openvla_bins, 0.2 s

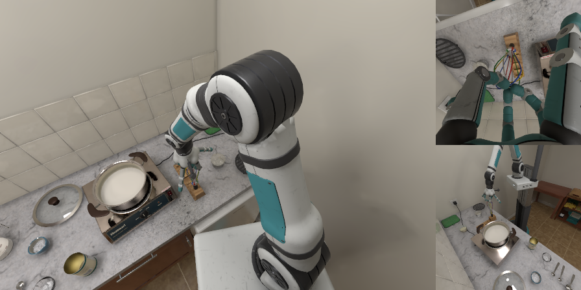R -120 88 845, 3 48 88, -83 -48 29, 6, tips 0 -10 133, 110 -36 132, 8 9 134, -7 9 133, -107 -35 134. Base. Camera 1001, 0 -62 -79

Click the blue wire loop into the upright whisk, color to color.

128 128 128 128 128 128 19 128 125 128 128 128 128 130 130 128 126 130 128 128 128 128 128 128 128
